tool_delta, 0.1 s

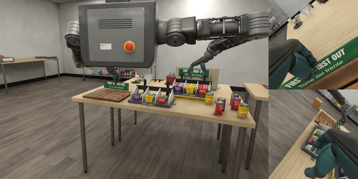R 407 195 1146, 0 100 0, -94 0 35, 49, tips 15 15 124, 21 79 126, 4 79 125, -13 79 122. L -168 345 1646, 0 100 0, -39 0 -92, 0, tips 15 -41 123, 23 -53 125, 6 -53 125, -10 -41 61. Base. Camera 431, 0 24 97, 100 0 0

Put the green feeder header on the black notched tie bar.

R500500500500500500501t500500500i500500500m500500500r500500500 L500500497500500500500t506461475i494523488m498522486r500499497
